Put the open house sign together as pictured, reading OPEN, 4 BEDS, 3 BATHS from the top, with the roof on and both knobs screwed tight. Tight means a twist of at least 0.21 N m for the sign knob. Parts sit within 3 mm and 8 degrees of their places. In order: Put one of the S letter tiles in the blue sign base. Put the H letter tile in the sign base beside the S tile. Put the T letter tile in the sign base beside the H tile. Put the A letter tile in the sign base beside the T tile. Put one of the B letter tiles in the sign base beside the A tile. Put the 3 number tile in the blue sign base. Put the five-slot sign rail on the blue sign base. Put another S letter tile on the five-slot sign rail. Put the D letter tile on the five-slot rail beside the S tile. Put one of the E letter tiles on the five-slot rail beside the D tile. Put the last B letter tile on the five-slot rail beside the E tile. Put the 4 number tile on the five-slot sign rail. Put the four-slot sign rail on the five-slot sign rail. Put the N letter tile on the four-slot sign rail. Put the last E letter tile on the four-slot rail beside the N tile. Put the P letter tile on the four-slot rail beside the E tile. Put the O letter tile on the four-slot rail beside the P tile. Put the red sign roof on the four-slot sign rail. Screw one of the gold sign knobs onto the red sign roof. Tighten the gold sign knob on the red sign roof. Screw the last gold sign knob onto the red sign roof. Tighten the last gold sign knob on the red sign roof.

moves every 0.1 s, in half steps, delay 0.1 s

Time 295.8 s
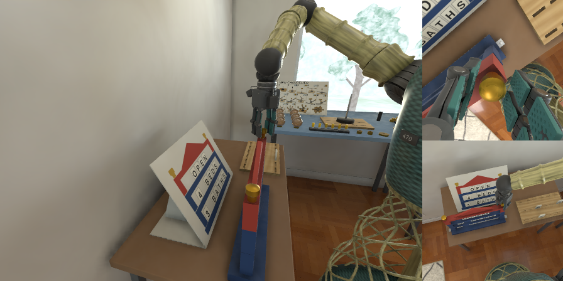C523 R544562423500600500591500541041e604458516

R500500500499400498478e493536520
R499500498500466500500
R501500497500550500500
R502500499500596500500e507470484
R502500499501606502500
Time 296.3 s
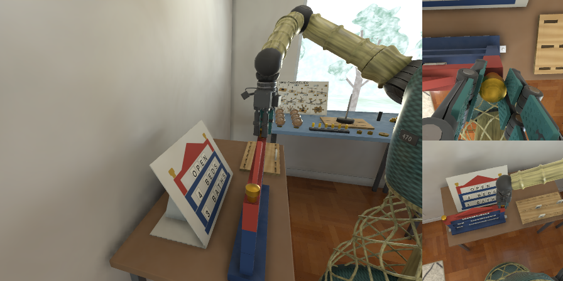C523 R544563423500600500573500569027e603461517

R502500499501606502500e507462477
R502500499501606502500
R502500499500606500500e510458471
R502500499503608501490e508456467
R502500499503610501500
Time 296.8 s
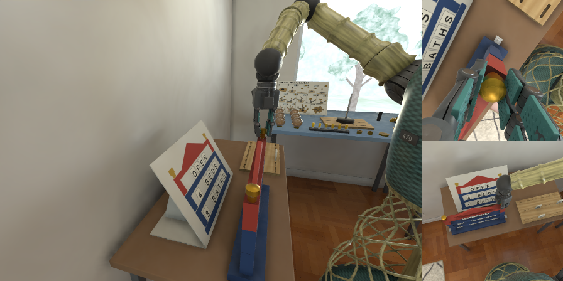C523 R544563423500600500599500487027e605453512

R502500499503610501500e509448457
R502500499503612501500
R503500501503612501500e512444446
R503500501503610501500
R503500501503610501500e513440432
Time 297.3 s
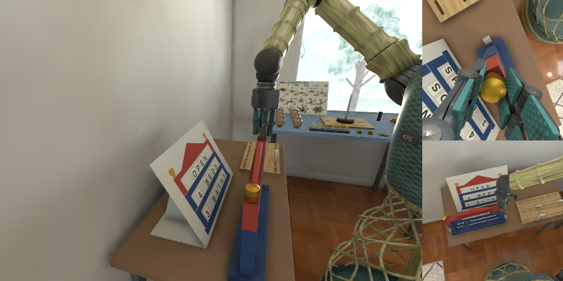C523 R544563423500600499539500408027e608440501

R503500501503612501500
R503500501503610501500e513442420
R503500501503610501500
R503498501502610499500e514446406
R503498501503610498500e512450402
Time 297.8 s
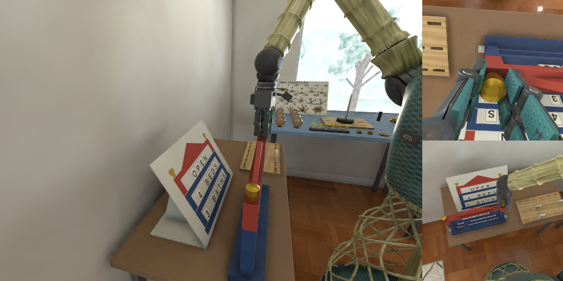C523 R544563422499600499441499419027e611425482

R503498501503612498500
R503498501503610498500e511460393
R503498501503610498500e509466394
R501498502503586498500
R501498502503542498500
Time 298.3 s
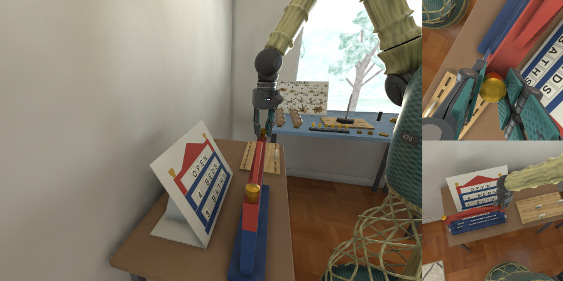C523 R544563422499600499400499510027e614414456

hold
hold
R501500502500500500500
hold
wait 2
R501498502502452499514
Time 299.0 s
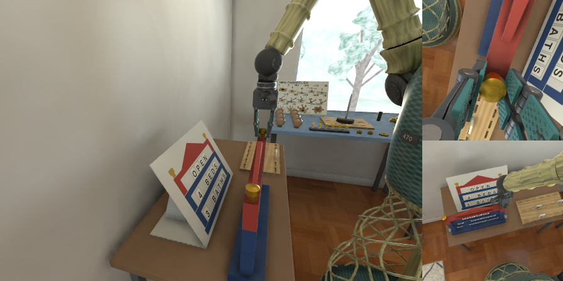C523 R544563422500600499404500529027e615412450

R501498502502406499500e491522580
R501500502500388500500
R500502500499388498500e489540602
R501500497499390498500
R501500497500392500500e487548596
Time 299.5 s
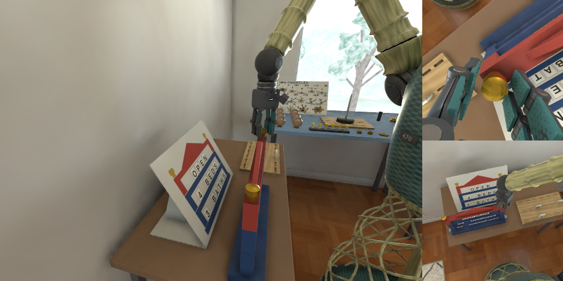C523 R544563423500600500411500454041e613418469

R499500498500392500500
R499500498499390498500e484556586
R499500498499390498500
R500502500499390498500e487558573
R502500499499390498500
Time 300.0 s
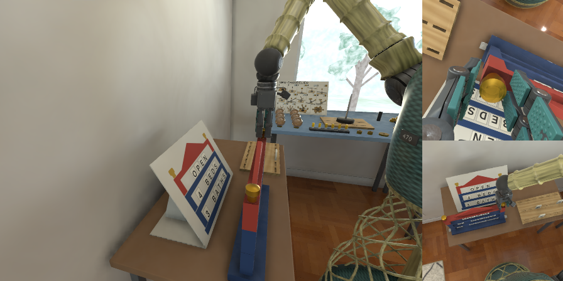C523 R544563423500600500494500400041e609432492

R501500497499390498500e486556559
R501500497500390500500
R499502498500390500500e487554549
R501500497499392498500
R500500500499392498500e490548538
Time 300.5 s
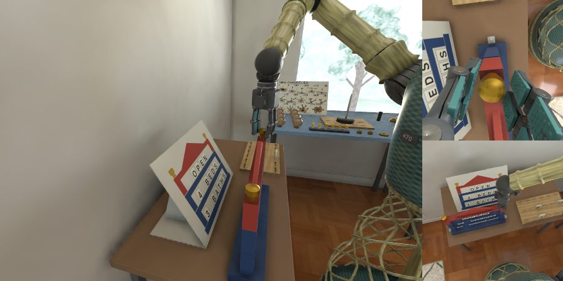C523 R544563422500600501583501444041e606447507

R500500500499392498500
R502502499499394498500e492544530
R501500497498394501500
R499500498498394501500e494540525
R500500500499396498500
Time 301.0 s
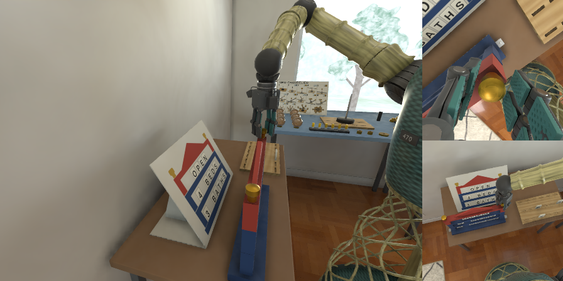C523 R544563423500600500592500540041e604459516

R500500500499400498478e492536518
R499500498500458500500
R502500499501542502500e500490493
R502500499501590502500
R502500499500604500500
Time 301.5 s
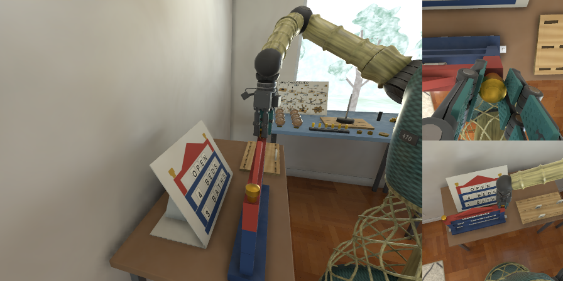C523 R544563423499600500565500576027e603464519

R502500499500608500500e506462475
R502498499502606499500
R502498499502606499500e508460470
R502498499503610501500
R502498499503612501500e508454463
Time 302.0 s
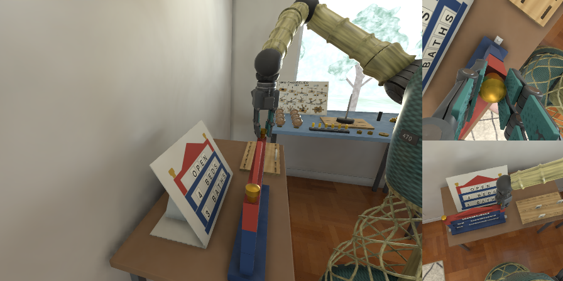C523 R544563423500600500599500489027e605454513

R502498499503610501500
R502498499503610501500e510448454
R502498499503612501500
R502498499503612501500e512442442
R502498499503610501500
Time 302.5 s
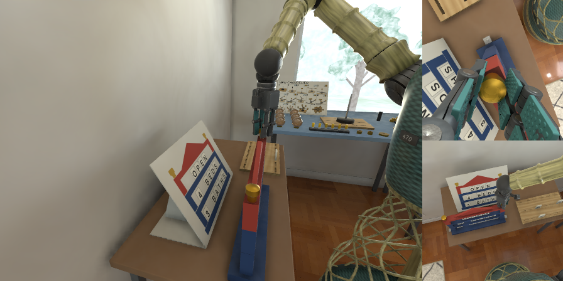C523 R544563423500600499541500409027e607441502

R503498501503610501500e513440427
R503498501503608501500
R501498502503610501500e513442413
R501498502503612501500
R501498502503610498500e513448404
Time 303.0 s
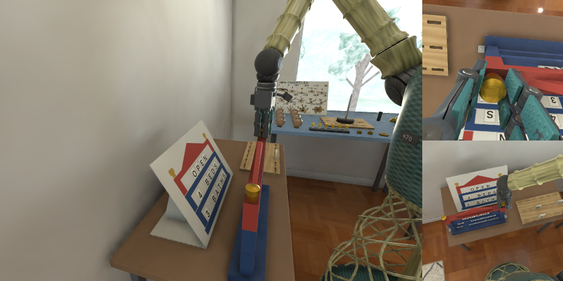C523 R544563422499600499442499418027e611426483

R501498502503610498500
R501498502504610500500e512456395
R501498502504612500500
R501498502502590499500
R501498502502546499500
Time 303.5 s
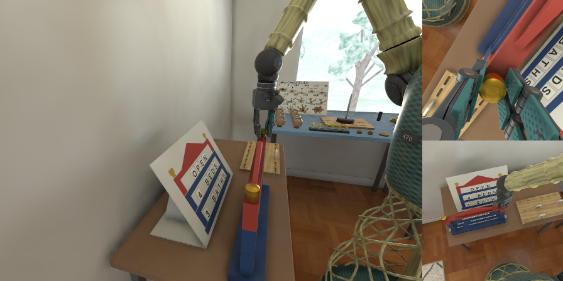C523 R544563422499600499401500516027e614413454

hold
hold
R500500500500500500500
hold
hold
hold
R500500500500500500500
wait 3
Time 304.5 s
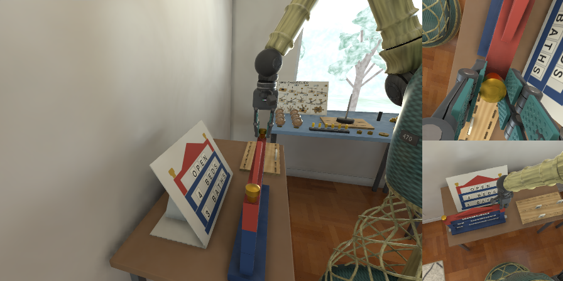C523 R544563422499600499404500528027e614413452

hold
R501498502502454499514
R501498502502410499500e493522574
R501498502502394499500e490532597
R501500502500392500500
R501500497499392498500
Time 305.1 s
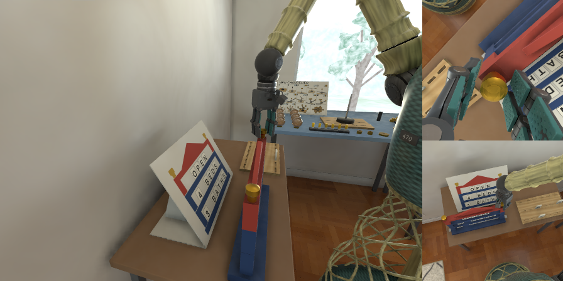C523 R544563423500600500406500466041e613417464

R501500497499394498500e485548593
R499500498499394498500
R500502500500394500500e486554583
R500502500500396500500
R501500497499396498500e488556570
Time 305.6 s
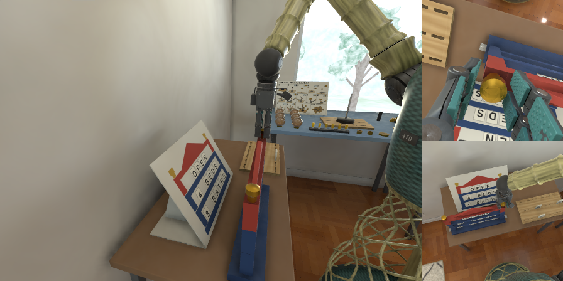C523 R544563423500600501478500402041e610429488

R501500497499396498500
R500500500499394498500e488554558
R500500500499394498500
R499500498500394500500e489552548
R501500497500394500500
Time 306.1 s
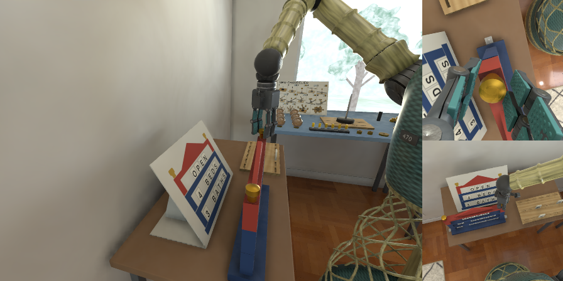C523 R544563423500600500577500436041e606447507

R502500499499394498500e490548538
R500500500499394498500
R499502498499394498500e491544531
R501502497500394500500
R502500499500394500500e492540526
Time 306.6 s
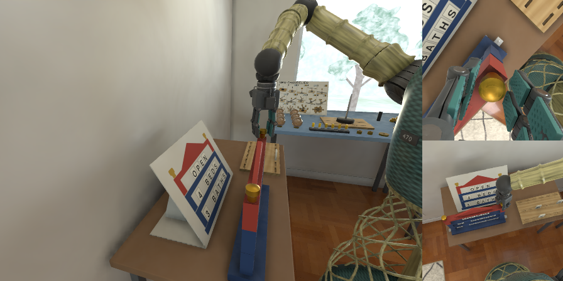C523 R544563423500600500598500520041e604456514

R502498499499394498500
R500500500499394498500e494538522
R499502498499394498500
R499500498499408498478e494532517
R499498498500482500500
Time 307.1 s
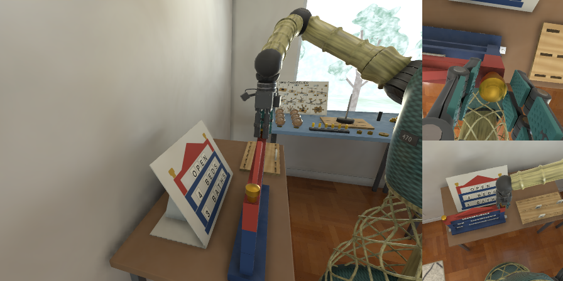C523 R544563423500600500537500593041e602466520

R502502499499560503500
R501500497501598502500e506470487
R502498499500604500500
R500500500500604500500
R500500500500606500500e507462477
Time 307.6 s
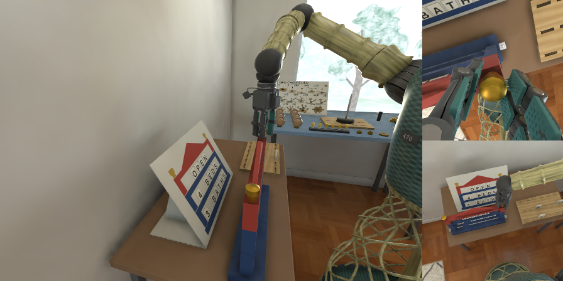C523 R544563423500600500584500555028e603463518

R500500500503606501500e506464475
R500498500503608501500
R501498502502610499500e509456469
R503498501500608500500
R503498501503608501500e510452462
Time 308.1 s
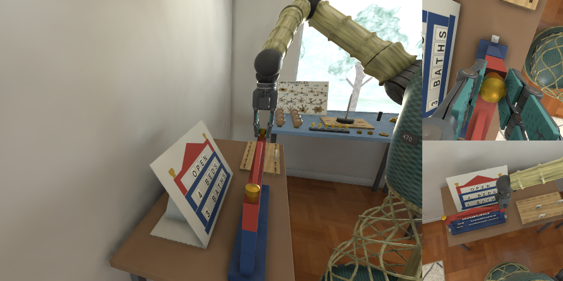C523 R544563422500600500591500458027e605452511

R503498501503610501500
R503498501503610501500e510446450
R503498501503610501500
R503498501503596501500e510450446
R503498501502578499500
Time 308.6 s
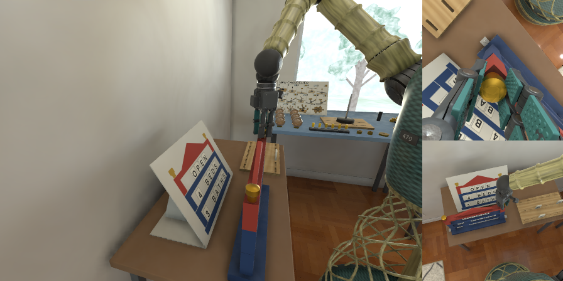C523 R544563422499600499513499401027e608438499

R503498501502566499500
R503498501502564499500e507464454
R503498501502564499500
R503498501502564499500e506468452
R503498501502564499500
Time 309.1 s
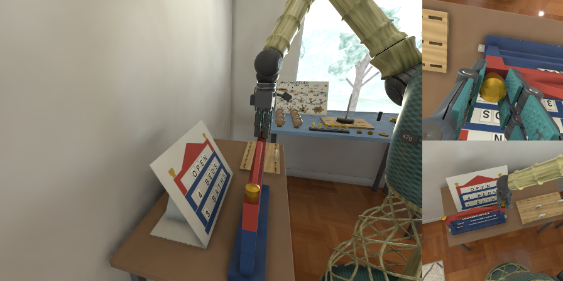C523 R544563422499600499446499416027e610427485

R503498501503562498500e508468447
R503498501503564498500
R503498501503562501500e507470445
R503498501503550501500
R500500500500484500500
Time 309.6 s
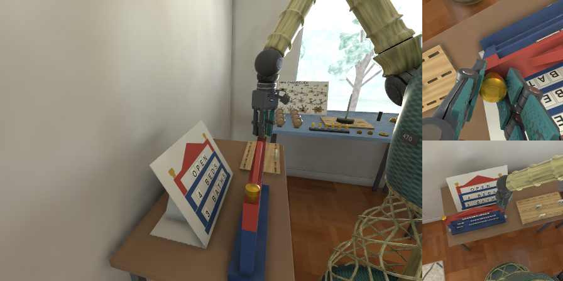C523 R544563422499600500412499453027e612421474

hold
hold
hold
hold
R500500500499512498500
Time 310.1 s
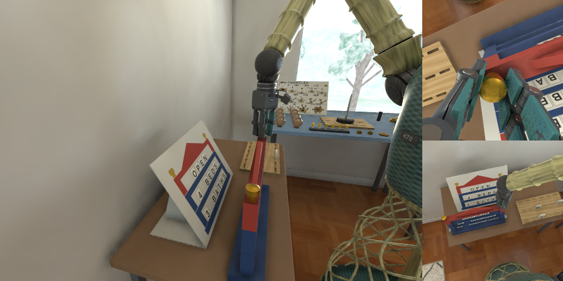C523 R544563422499600499417499444027e611421475

R500500500501526497500
R500500500502532499500
R500500500502532499500
R500500500502528499500e502492476
R500500500502528499500
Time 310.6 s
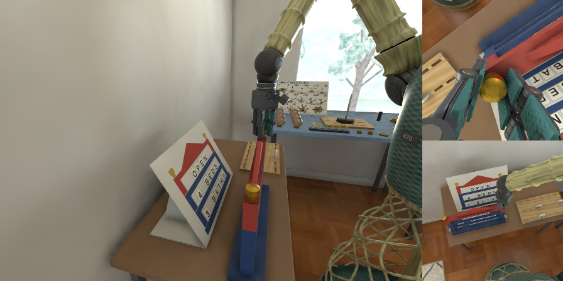C523 R544564422499600499407499464027e612419470

R500500500502526499500
R500500500502524499500
R500500500502522499500
R500500500502520499500
R500500500500516500500
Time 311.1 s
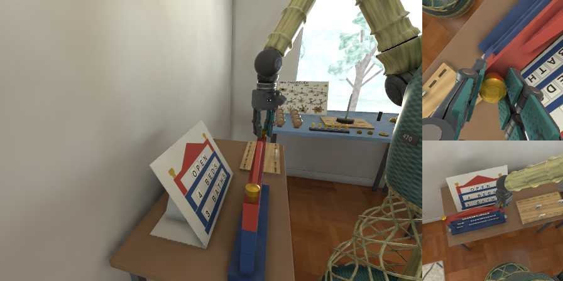C523 R544564422500600500402500483027e613417464

R500500500500514500500
R500500500500512500500
R500500500502510499500
hold
R500500500499506498500
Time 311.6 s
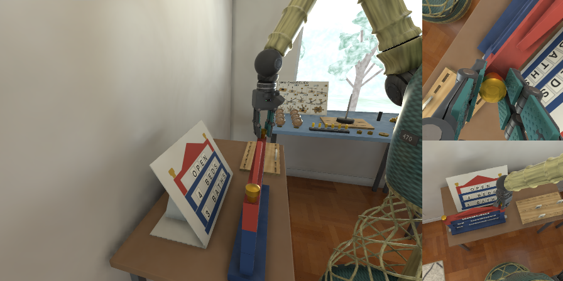C523 R544564422500600500400500492027e613416461

R500500500499506498500e500502507
Re499502503
R500500500500504500500
hold
R500500500502504499500
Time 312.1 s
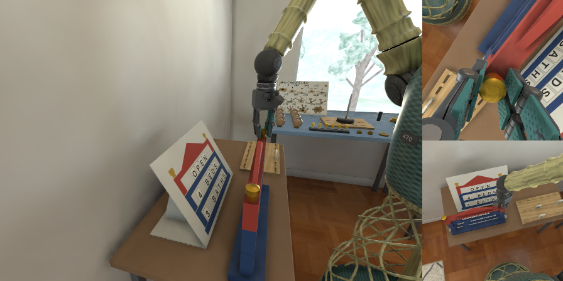C523 R544564422500600499400500494027e613416462

hold
hold
R500498500500504500528
hold
hold
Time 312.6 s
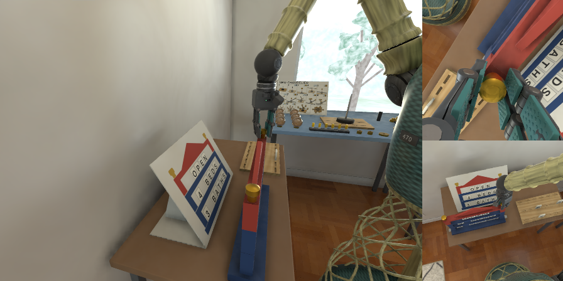C523 R544563422500600499400500495032e613416461

R500500500
hold
hold
R500494500
R502484499
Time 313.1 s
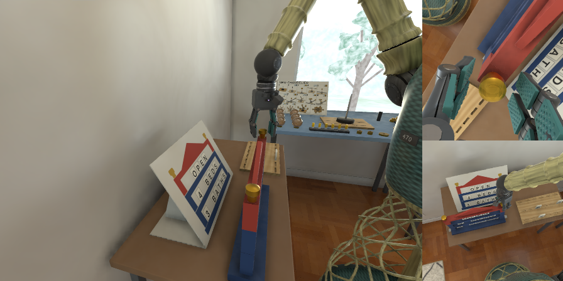C523 R544563423500600500400500496055e613415461

R502468499e522492513
R500448500e535488519
R507430500500500500505e550482522
R519420500e566476521
R542424501500500500529e578474521
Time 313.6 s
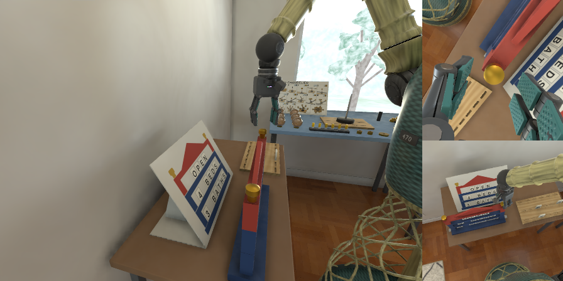C523 R545550423500600500400500496060e621412464

R568440504e587476521
R579456504501500497535e587478521
R575470504e575484516
R558482503499500498513e557492517
R538490501e534500522
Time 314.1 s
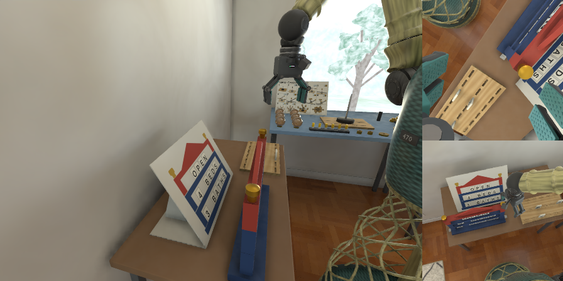C523 R562537424500600500400500496109e644406470

R520494502e516504519
R507498500e503502510
R502500499502500499500e499502503
Re498500501
hold
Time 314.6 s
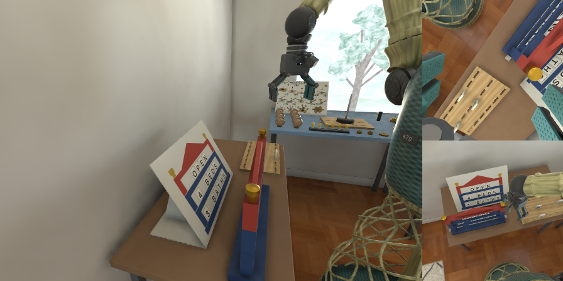C523 R566536424500600500400500496112e649406473

hold
hold
R499500498
hold
hold
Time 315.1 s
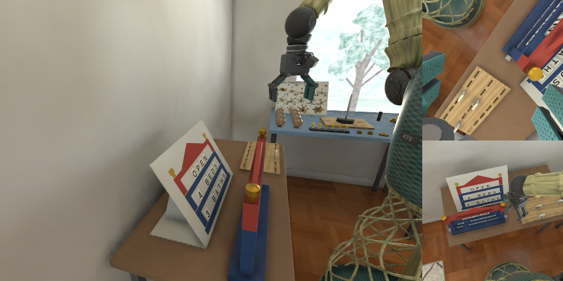C523 R566536424500600500400500496112e649406473

hold
hold
hold
hold
hold
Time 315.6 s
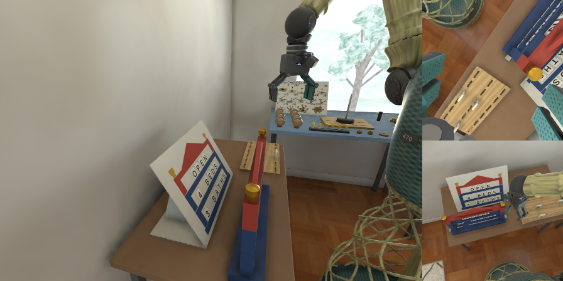C523 R566536424500600500400500496112e649406473

hold
hold
hold
hold
hold
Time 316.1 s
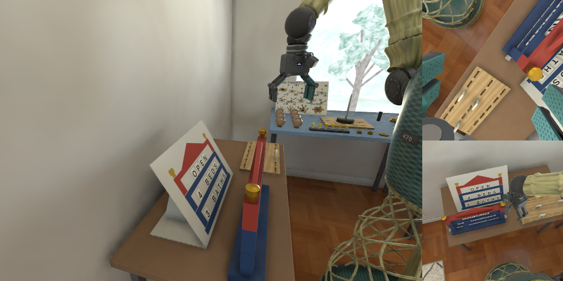C523 R566536424500600500400500496112e649406473

done
